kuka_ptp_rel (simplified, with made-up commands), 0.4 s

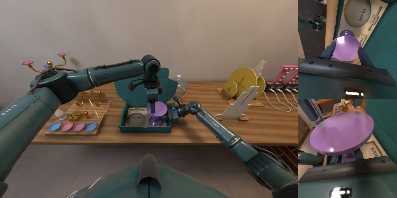R joints 31 31 -39 88 -76 62 -71, 474 -41 69, 3 93 -37, 100 -4 0, 32. L joints 88 12 -85 84 88 -91 -15, 472 -16 163, 1 -6 -100, 100 6 1, 70. Torso joints 403. Base. Head 0 41. Camera 114 0 518, 75 0 -66, 0 -100 0

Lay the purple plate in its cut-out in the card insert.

R: GRIP(0.2)
L: PTP_REL {A1 0.62, A2 -1.77, A3 -0.73, A4 -2.24, A5 0.26, A6 -2.00, A7 -3.16}
L: GRIP(110.0)
